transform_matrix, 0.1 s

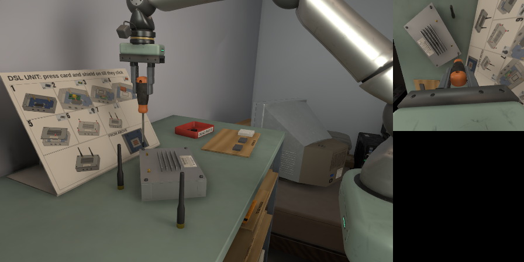R 670 44 224, 0 0 -100, 98 21 0, 31. Base. Camera 228 651 322, 39 -88 -28, -91 -42 4
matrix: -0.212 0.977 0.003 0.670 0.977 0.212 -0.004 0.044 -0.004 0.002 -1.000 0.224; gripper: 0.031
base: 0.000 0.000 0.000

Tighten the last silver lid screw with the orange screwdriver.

matrix: -0.653 0.758 0.004 0.671 0.758 0.653 -0.003 0.045 -0.005 0.001 -1.000 0.224; gripper: 0.022
